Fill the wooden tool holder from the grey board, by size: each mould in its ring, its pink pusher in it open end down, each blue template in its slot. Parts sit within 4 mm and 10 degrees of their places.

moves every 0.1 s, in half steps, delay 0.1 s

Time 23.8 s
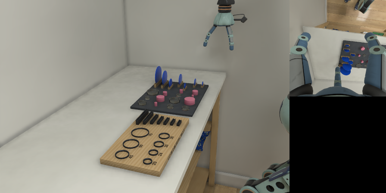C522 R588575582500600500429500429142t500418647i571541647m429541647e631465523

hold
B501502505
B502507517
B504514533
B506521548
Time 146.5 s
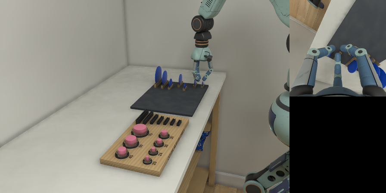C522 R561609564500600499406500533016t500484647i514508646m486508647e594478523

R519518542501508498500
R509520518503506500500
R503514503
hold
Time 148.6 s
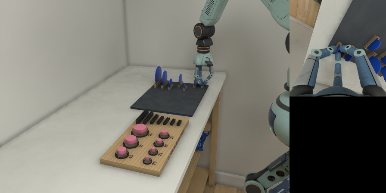C522 R564619572500600500408500538009t500489647i511507647m489507648e591485531

Rt500500499m506495499
Rt500503498i495497498m505495496
Ri494496498
R501498498t500504498
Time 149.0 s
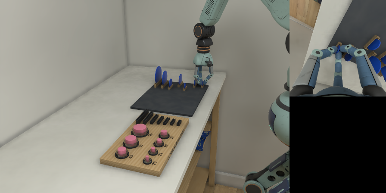C522 R564619572500600500408500538005t500490646i511507646m493506648e591485531

R500488500i498497499
R498478496m502496498
R489476475
R479476448
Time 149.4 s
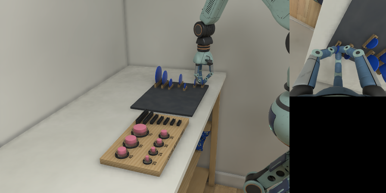C522 R563615571500600500408500538003t500490646i509506646m494506646e592482528

R468482423
R462486408m501496499
R461490404
R459494403
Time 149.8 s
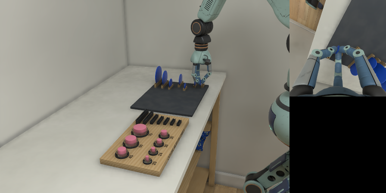C522 R556612554500600500408500538004t500490646i509506646m494506646e591477517

R461494404
R461494404
R460494401
R459494403
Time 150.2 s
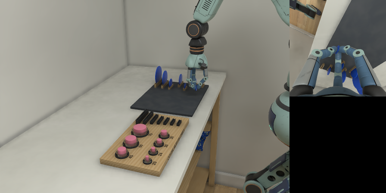C522 R547610532500600501408500538004t500490646i509506646m494505646e588475507

R459494406i499497499
R461494404
R459494403
R459494403
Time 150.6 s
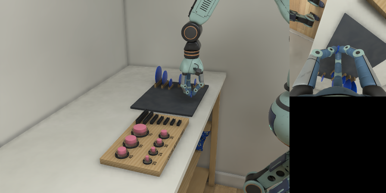C522 R539609510500600500408500538004t500490646i509506646m494505646e585474497

R461496404
R459496403i497498499m503496498
R459496403
R461498404
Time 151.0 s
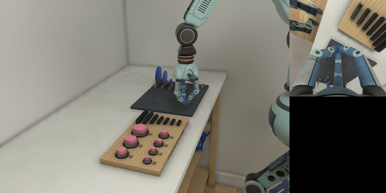C522 R530608489500600500408500538003t500490646i509506646m494505646e581476489

R463502417
R472506434
R482514459
R493520484
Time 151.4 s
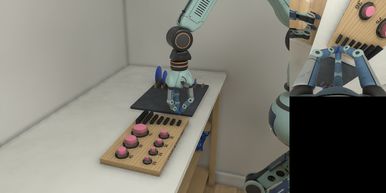C522 R523608472500600500408500538003t500490646i509506646m494505646e576479482

R498514496
hold
hold
R500500500
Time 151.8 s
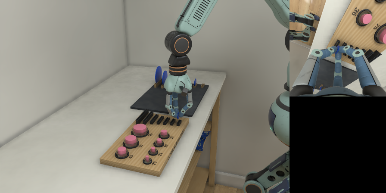C522 R523611471500600500408500538003t500490646i509506646m494505646e575480482

hold
hold
R503506500502498501500i498497498
R506512500
R503514500
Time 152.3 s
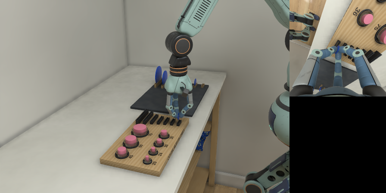C522 R523612471500600500407500537003t500490646i509506646m494505646e575480482

R500516500
R500514500
R500512500
R500508500
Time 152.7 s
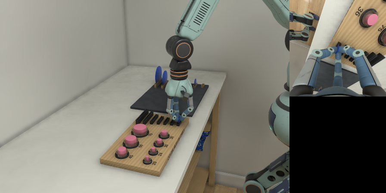C522 R523615471500600500407500537003t500490646i509506646m494505646e573482482

R500506500t500503499i499498499m502497499
Rt500501500i500499500m501499500
Rt500499500i501501500m499501500
Rt500497500i503502500m497502500
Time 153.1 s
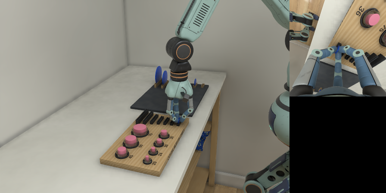C522 R523616471500600500407499537004t500489647i509506646m494505646e573482482

Rt500497499m496502500
hold
hold
Rm498501501
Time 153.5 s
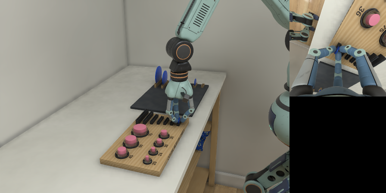C522 R523616471500600500407499537010t500486646i511507646m492507646e573482482

Rt500498500i502501500m496502501
R500498500
R500496500m495502501
R500482500m496502500
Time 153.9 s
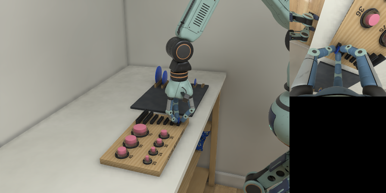C522 R523616471500600500407499537015t500484646i513508646m488509647e573482482

R500470506i500500501m498500500
R505470531i501500501
R512474560
R517484582
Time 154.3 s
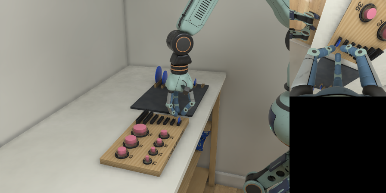C522 R525609477499600500407499537016t500484646i514508647m486509647e578478485

R519492595
R520496601500500500500
R519496602
R519498602
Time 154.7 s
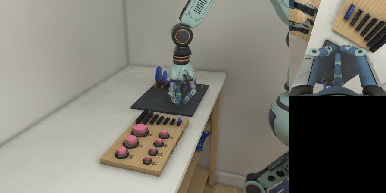C522 R528608499499600499407499537016t500484646i514508647m486509647e582476494

R520498601
R520498601
R518498599
R518498599
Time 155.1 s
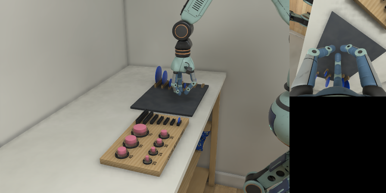C522 R533608521499600499407499537016t500484646i514508647m486509647e584477503

R520498603
R520498601501500498500
R520500601
R520500601
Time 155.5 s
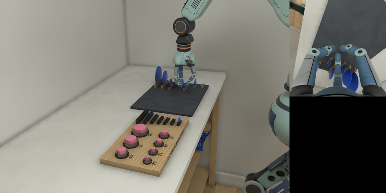C522 R537607544500600499407500537016t500484646i514508647m486509647e585479513

R518502599
R516506587501502498500
R513510571
R509516542
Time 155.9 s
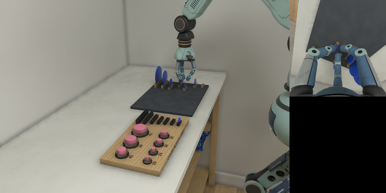C522 R540608563500600499407500538016t500484646i514508647m486509647e585484522

R503520515
R500514503
R500504500
hold
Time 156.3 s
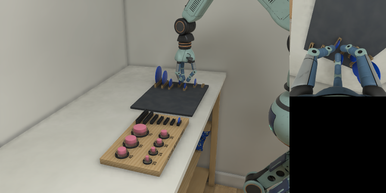C522 R541611565500600500407500538016t500484646i514508647m486509647e584485524

R500500500
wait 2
R501510498
R500518497
R500522497
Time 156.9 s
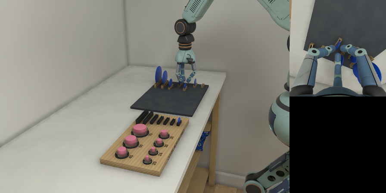C522 R541613565500600500407500538016t500484646i514508647m486509647e583486525

R500522500
R500516500
R500510500
hold
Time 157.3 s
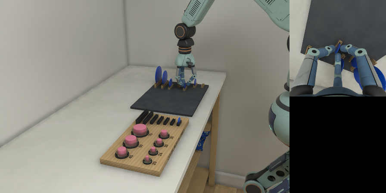C522 R541617565500600500407500538016t500484646i514508647m486509647e582488526

hold
Rt500504500i496497500m504497500
hold
Rt500504500i496497500m504497500
Rt500504501i495497500m505497500
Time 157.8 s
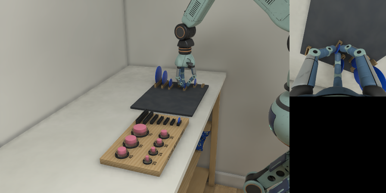C522 R541617565500600500407500538009t500488646i511506647m489507647e582488526

Rt500504500i495497500m505497500
Rt500499500i499500500m505497500
Rt500502499i498498499m502498499
Rt500506498i495496497m505497497
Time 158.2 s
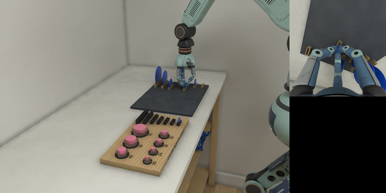C522 R541617565500600500407500538005t500488647i508505647m493505648e582488526

R500498500m504497497
R500488500m504497497
R498478496
R494474474
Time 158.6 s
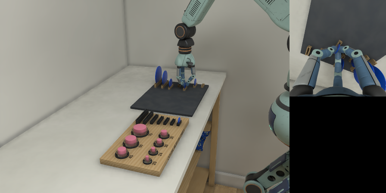C522 R541615565500600500407500538002t500490647i507505647m493505647e583487525

R487476447
R479482422
R475486406
R473490402
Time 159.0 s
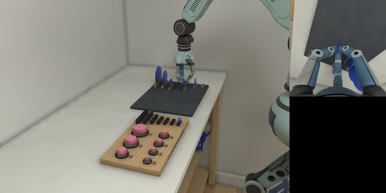C522 R537611551500600500407500538002t500490647i507505647m493505647e583482516

R475492403
R475494403
R473494402
R475494403
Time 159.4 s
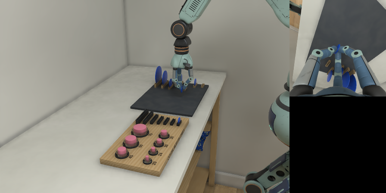C522 R532609529500600501407500538002t500490647i507505647m493505647e582479506

R475494403
R473492402
R473492402
R473494399
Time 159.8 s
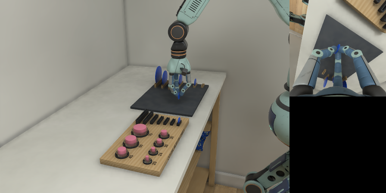C522 R526607508500600501407500538002t500490647i507505647m493505647e580477496

R474494400
R475496403
R473498404
R476502414
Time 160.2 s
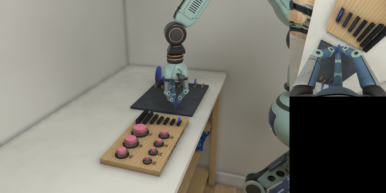C522 R521606486500600500407500538002t500490647i507505647m493505647e577479487

R483506430
R489512460
R496518483
R500514497t500505497m502497498
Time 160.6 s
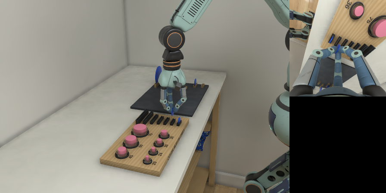C522 R518608473501600500407500538002t500490647i507505647m493505647e574481483

R500506500499500502500
hold
hold
R497506503498500493500
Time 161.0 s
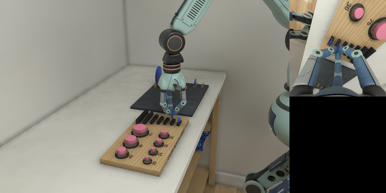C522 R518609473500600500407500538003t500490647i507505647m493505647e574481483

R497512503495500488500
R499516502
R500516500
R500514500
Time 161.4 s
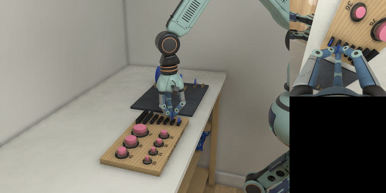C522 R517612473505600497408506538003t500490647i507505647m493505647e570484483

R500512500
R499508502
R500504500t500503499i497497498m502497499
R500502500t500501499i499499499m501499499
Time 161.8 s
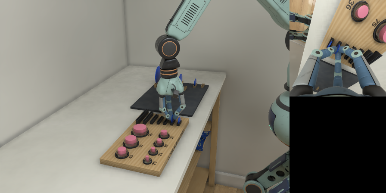C522 R517614473505600497408506538003t500490647i507505647m493505647e569485483

Rt500499500i501501500m499501500
Rt500497500i503502500m497502500
Rt500496500i504502500m496502500
Rm496502500
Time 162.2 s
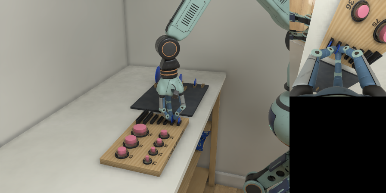C522 R517615473505600497408506538007t500487647i509506647m491507647e569486483

Ri504501500m497501500
Ri502500500m498500500
Rt500499500i503501500m497500500
R497500500
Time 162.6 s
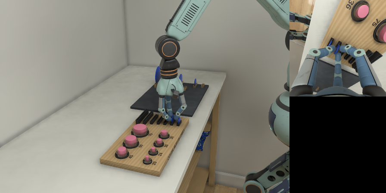C522 R517615473505600497408506538013t500485647i512507647m488508647e569486483

R497496500
R499482502
R502468504
R512468529
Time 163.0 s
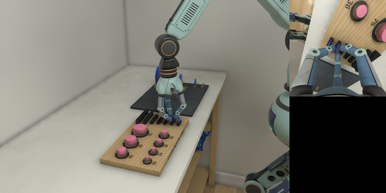C522 R517612473505600497408506538016t500484647i514508647m486508647e571484484

R522476558
R531484581
R535490592502500501500
R538494598
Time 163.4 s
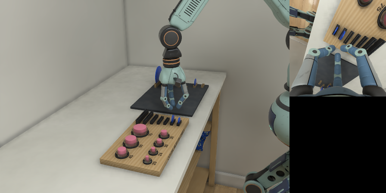C522 R522607487505600497408506538016t500484647i514508647m486508647e577479491

R538496598
R537498596
R536498593502500501500
R538498598
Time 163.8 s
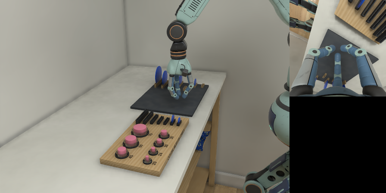C522 R530606509504600497408505538016t500484647i514508647m486508647e582476500

R537498596
R537498596502500501500
R537498596503500503500
R538498595
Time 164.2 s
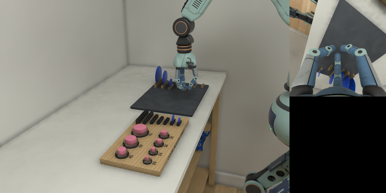C522 R538606530502600498407503538016t500484647i514508647m486508647e587476508

R536498593
R537498596503500500500
R537498596
R537500596502500501500
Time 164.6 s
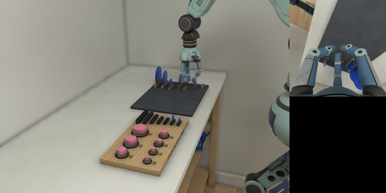C522 R546605551501600499407502538016t500484647i514508647m486508647e589478517

R535502595
R534506584
R527510567502500501500
R516516540
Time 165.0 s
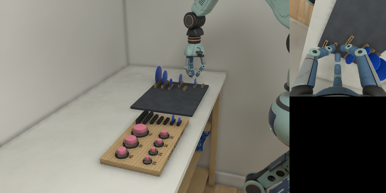C522 R554606571501600499407501538016t500484647i514508647m486508647e591481526

R506518518
R502514504503500500500
R498506499
hold
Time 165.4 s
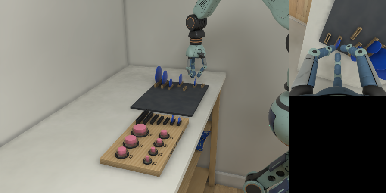C522 R555609575500600500407500538016t500484647i514508647m486508647e591483528

hold
hold
R500510500
R500518497
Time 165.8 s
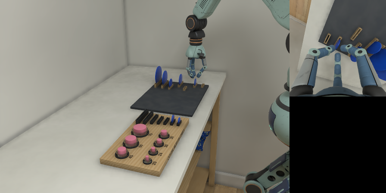C522 R555610575500600500407500538016t500484647i514508647m486508647e590483528

R500522497
R500524500
R500518500
R500508500
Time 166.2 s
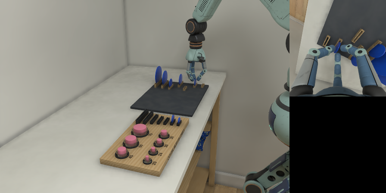C522 R555615574500600500407500538016t500484647i514508647m486508647e589486530

R500504500
hold
hold
Rt500506500i495497500m504498500
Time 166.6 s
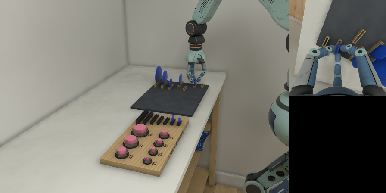C522 R555615574500600500407500538016t500484647i514508647m486508647e588486530

hold
Rt500506500i495497500m504498500
Rt500506500i495497500m505497500
Rt500501499i499499499m505497500
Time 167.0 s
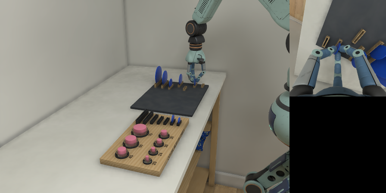C522 R555615574500600500407500538007t500490648i510506648m490506647e588486530

Rm505497500
Rt500504498i497497498m502498498
Rt500508497i494495497m504497497
R500498500m503497497
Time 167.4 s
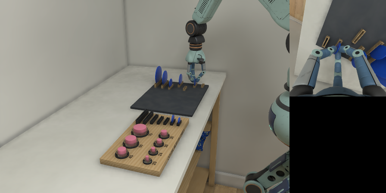C522 R555615574500600500407500538004t500490647i508506647m492506647e588486530

R500488500i495496498
R498478496t500506498m503496498
R489474475
R477476449
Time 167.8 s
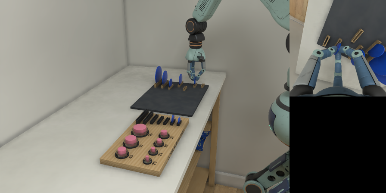C522 R554611572500600500407500538003t500491648i507506647m492506647e589483527

R468482426
R460486411
R458490404
R458494401
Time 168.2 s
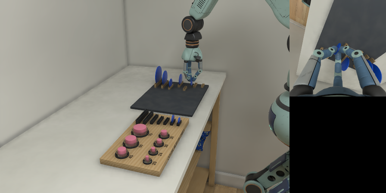C522 R546608554500600500407500538003t500491648i507506647m492506647e588479517

R458494404t500506497i497495498m503495498
R458494407
R457494406
R458494407
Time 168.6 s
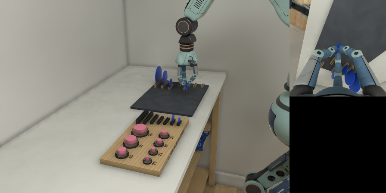C522 R537607532500600501407500538003t500491648i507506647m492506647e585477507

R459494406
R458494404
R457494406
R458494407
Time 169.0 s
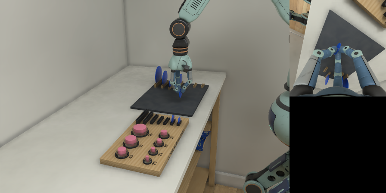C522 R527605511500600500407500538003t500491648i507506647m492506647e582477499

R459494406
R458494404
R459498406
R458498410
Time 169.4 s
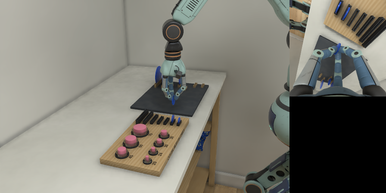C522 R518604490500600500407500538003t500491648i507506647m492506647e578479490

R463502419
R472506434
R484514460
R493520484
